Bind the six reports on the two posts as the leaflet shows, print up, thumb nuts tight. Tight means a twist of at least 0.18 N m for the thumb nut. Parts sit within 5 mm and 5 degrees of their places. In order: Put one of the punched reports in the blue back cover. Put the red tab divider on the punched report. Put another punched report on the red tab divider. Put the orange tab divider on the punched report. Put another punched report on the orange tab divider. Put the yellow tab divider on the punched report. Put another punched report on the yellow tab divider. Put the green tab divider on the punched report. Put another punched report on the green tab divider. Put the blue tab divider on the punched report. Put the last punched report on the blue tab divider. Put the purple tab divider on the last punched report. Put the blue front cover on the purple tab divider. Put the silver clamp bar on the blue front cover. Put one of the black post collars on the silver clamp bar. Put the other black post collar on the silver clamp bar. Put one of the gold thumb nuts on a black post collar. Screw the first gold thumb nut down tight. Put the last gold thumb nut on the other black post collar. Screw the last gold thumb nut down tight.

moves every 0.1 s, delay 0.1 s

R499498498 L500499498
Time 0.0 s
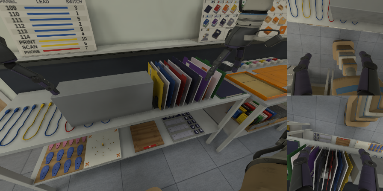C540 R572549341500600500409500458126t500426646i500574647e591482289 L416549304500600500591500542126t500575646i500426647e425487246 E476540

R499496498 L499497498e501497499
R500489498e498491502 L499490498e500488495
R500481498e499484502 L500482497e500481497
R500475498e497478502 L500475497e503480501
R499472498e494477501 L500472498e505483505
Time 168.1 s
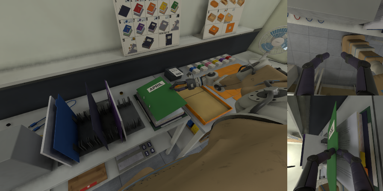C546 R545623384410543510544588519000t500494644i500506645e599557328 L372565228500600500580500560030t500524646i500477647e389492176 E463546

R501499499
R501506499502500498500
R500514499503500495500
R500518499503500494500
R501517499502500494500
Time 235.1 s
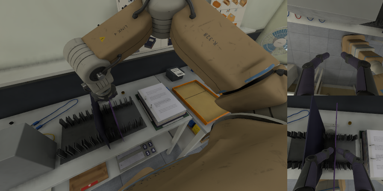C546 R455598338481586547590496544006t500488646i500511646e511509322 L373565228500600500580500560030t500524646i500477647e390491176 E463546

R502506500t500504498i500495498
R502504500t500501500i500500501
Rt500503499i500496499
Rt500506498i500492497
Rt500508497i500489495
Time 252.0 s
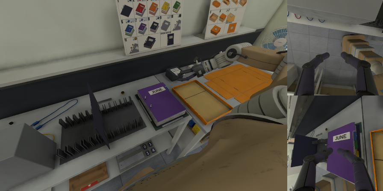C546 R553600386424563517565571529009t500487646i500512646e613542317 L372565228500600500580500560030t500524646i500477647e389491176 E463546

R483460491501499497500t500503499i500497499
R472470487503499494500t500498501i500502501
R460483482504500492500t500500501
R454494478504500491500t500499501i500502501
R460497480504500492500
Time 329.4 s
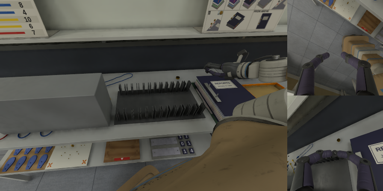C546 R580579370464552578584554503011t500485630i500513631e625559268 L373565226500600500580500560030t500524646i500477647e388493175 E463546

hold
R498498499
hold
hold
hold
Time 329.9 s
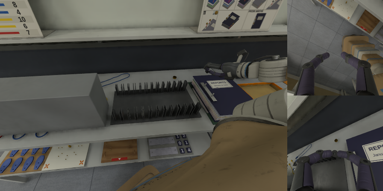C546 R581579370464552578584554503011t500485630i500513631e625559268 L374565226500600500580500560030t500524646i500477647e389493175 E463546

hold
hold
R503504497499499493500
R506510495497497486500
R506513494496496484500
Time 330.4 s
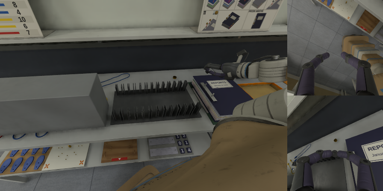C546 R582580369467555577588548503011t500485630i500513631e626556269 L374565226500600500580500560030t500524646i500477647e389493175 E463546

R507513494496497484500
R507512494496497483500
R507513494496497483500
R506513494496497484500
R506513494496497484500
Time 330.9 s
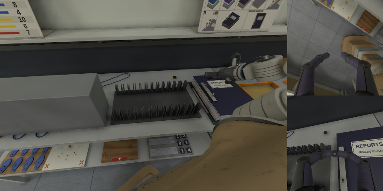C546 R586588366482568570598520507011t500485630i500513631e627549273 L374565226500600500580500560030t500524646i500477647e389493175 E463546

R505510496497497487500e500495513
R503506497498498491500e500497510
R502503497499499494500
R501501498499500496500
R501500498
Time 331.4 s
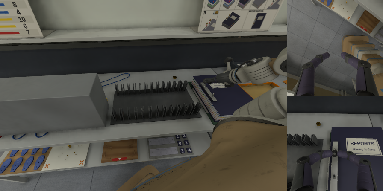C546 R588593365492574567599502510011t500485630i500513631e627547277 L374565226500600500580500560030t500524646i500477647e389493174 E463546

R501499499
hold
hold
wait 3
R499500504
R499502509
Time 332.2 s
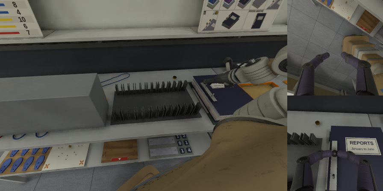C546 R588594365493574567600500510011t500485630i500513631e627546278 L374565226500600500580500560030t500524646i500477647e389493175 E463546

R498503511
R498503510
R499502505
R500502501
hold
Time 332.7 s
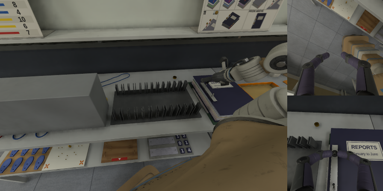C546 R587596370493574567599500510011t500485630i500513631e627546282 L374565226500600500580500560030t500524646i500477647e389493174 E463546

hold
hold
R500500499
R501501499501500500500
R501502498
R500502498
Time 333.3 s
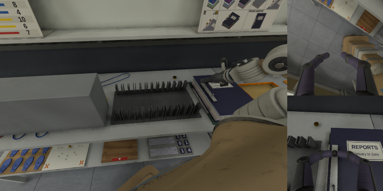C546 R588597370493574567600500510011t500485630i500513631e627547282 L374565226500600500580500560030t500524646i500477647e389493174 E463546

R500502499
R500503499
hold
hold
hold
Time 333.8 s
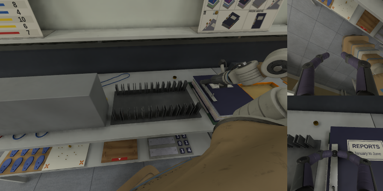C546 R588599370493574567600500510011t500485630i500513631e627547281 L374565226500600500580500560030t500524646i500477647e389493174 E463546

R500503499
R500506499499500501500
R500506499
R500505499e499506500
R500503499
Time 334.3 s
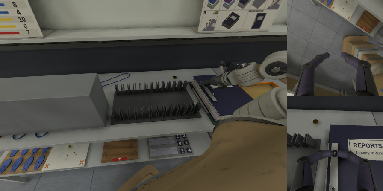C546 R587601370493574567600501510011t500485630i500513631e627548281 L374565226500600500580500560030t500524646i500477647e389493174 E463546

R500501499
R500500499
hold
hold
Rt500502499i500496498
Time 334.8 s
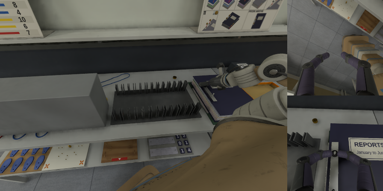C546 R587603370493574567599501510011t500485630i500513631e627549281 L374565226500600500580500560030t500524646i500477647e389493175 E463546

Rt500501499i500499499
Rt500499500i500501500
Rt500497500i500503500
Rt500496500i500504500
Rt500498500i500504500
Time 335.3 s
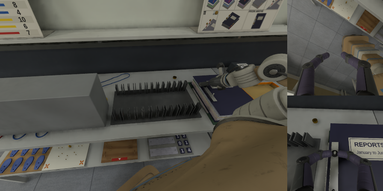C546 R587603370492574567599501510013t500484630i500513631e627549281 L374565226500600500580500560030t500524646i500477647e389493174 E463546

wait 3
R500498499
hold
R500498499
hold
hold
R500485499
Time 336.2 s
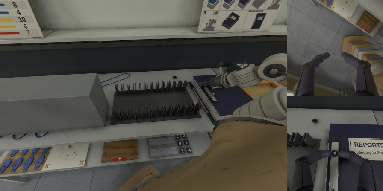C546 R587603370492574567599501510019t500482630i500517631e627549281 L374565226500600500580500560030t500524646i500477647e389493174 E463546

R499473499500499499500
R489472500
R478476502
R464480504e492475539 Le500500502
R455484505500499500500e485471549
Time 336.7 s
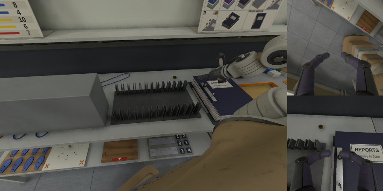C546 R578590371492574567599500511019t500482630i500517631e625540292 L374565226500600500580500560030t500524646i500477647e389493175 E463546

R462490504e484482542
R474493502500499500500e486493531
R480493501e487497526
R482492501e486498525
R481493502e485494524
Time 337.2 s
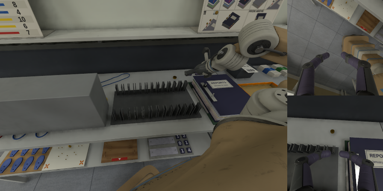C546 R563586373491574566599500512019t500482630i500517631e617535309 L374565226500600500580500560030t500524646i500477647e389493174 E463546

R483494502t500499500i500501500e486492520
R485495501500499500500e488488514
R487496500e488488512
R488495500e488489512
R488495501e488488511
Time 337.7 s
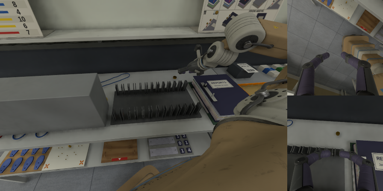C546 R555584374491574566599500513020t500481630i500518631e611528317 L374565226500600500580500560030t500524646i500477647e389493174 E463546

R488495501e489483508
R487495500e488478507
R486495500e487473505
R482494501500499500500e480466505
R468490503
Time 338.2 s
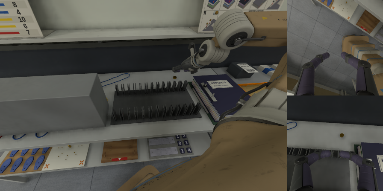C546 R547581375491574566599500513021t500481630i500518631e603514321 L374565226500600500580500560030t500524646i500477647e389493174 E463546

R453486505500498500500t500499500i500501500
R445485505
R445484505500498501500
R448484505500497501500e451485509
R450484506e459499513
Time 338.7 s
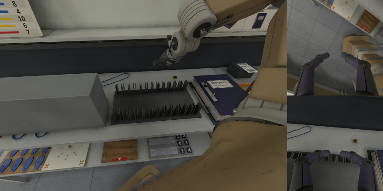C546 R520574378490574566599499516022t500480630i500519631e572494327 L374565226500600500580500560030t500524646i500477647e389493174 E463546

R450485506500498501500e459505513
R455487505e462502507
R475492502
R493496500
hold
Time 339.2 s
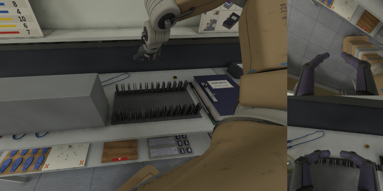C546 R501570380489575566598500518022t500480630i500519631e557495329 L374565226500600500580500560030t500524646i500477647e390493174 E463546

hold
hold
hold
R503499500
R504498500
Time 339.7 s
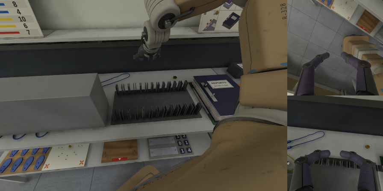C546 R502570380488574566598500518022t500480630i500519631e558495329 L374565226500600500580500560030t500524646i500477647e389493174 E463546

hold
hold
hold
hold
B503503501
B508509503
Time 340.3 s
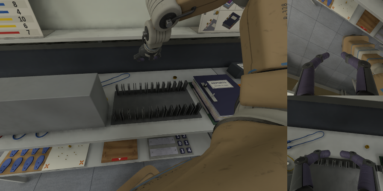C546 R502570380488574566598500518022t500480630i500519631e558495329 L374565226500600500580500560030t500524646i500477647e389493174 E463546

B513515505
B517520507
B522524509
B526529511
R500499499 B530535513
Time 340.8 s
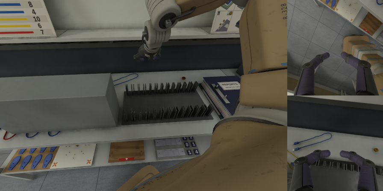C546 R502570381488574566598500518022t500480630i500519631e558495329 L374565226500600500580500560030t500524646i500477647e389493174 E463546

B534539514
B537542515
B540546516
B543549518
B545551519
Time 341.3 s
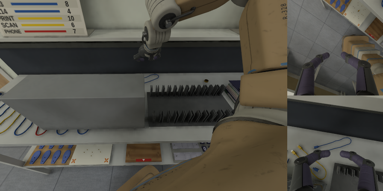C546 R502570380488574566598500518022t500480630i500519631e558495329 L374565226500600500580500560030t500524646i500477647e389493174 E463546

B547554519
B546553519
B546553519
B547554519
B546553519
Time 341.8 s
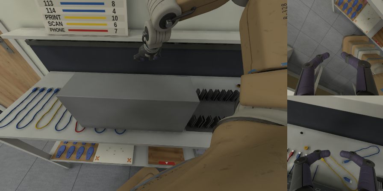C546 R502570380488574566598500518022t500480630i500519631e558495329 L374565226500600500580500560030t500524646i500477647e389493174 E463546

B545552519
B543550518
B540546516
B538543515
B535540515
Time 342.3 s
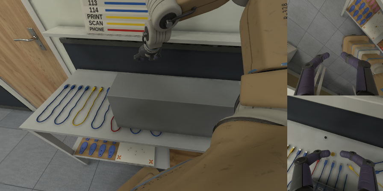C546 R502570380488574566598500518022t500480630i500519631e559495329 L374565225500600500580500560030t500524646i500477647e390493174 E463546

B532536513
B528532511
B523527509
B519521508
B514515506
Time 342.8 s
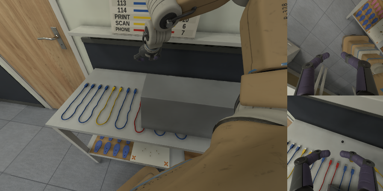C546 R502570380488574566598500518022t500480630i500519631e559495329 L375565226500600500580500560030t500524646i500477647e390493174 E463546

B509511504
hold
hold
hold
hold
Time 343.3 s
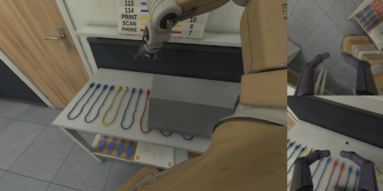C546 R502570380488574566598500518022t500480630i500519631e559495329 L374565226500600500580500560030t500524646i500477647e389493174 E463546

hold
hold
hold
hold
R506516504501498500500e506518513
R512532510502497501500e513530520
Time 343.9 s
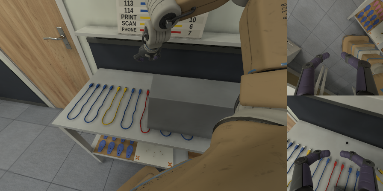C546 R502570381488574566598500518022t500480630i500519631e559497331 L374565226500600500580500560030t500524646i500477647e389493174 E463546

R516540513502496501500e516531518
R517538512500496500500e518528513
R519535512497495499500e521523508
R521533514494495499500
R520529518496495500500
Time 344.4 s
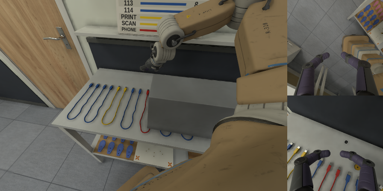C546 R510591388484576563597499526022t500480630i500519631e569511338 L374565226500600500580500560030t500524646i500477647e389493174 E463546

R519526523500495501500
R517523529504496502500
R515520531507496503500
R512515526507497502500e505512502
R510510519505498502500e499505502
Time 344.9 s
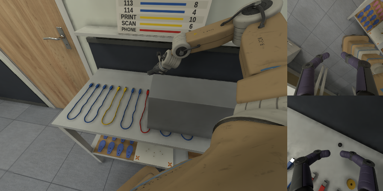C546 R519605402478573564595500533022t500480630i500519631e577522339 L374565226500600500580500560030t500524646i500477647e389493174 E463546

R506504512504498502500e499502501
R504503506e500504501
hold
R500499500
hold
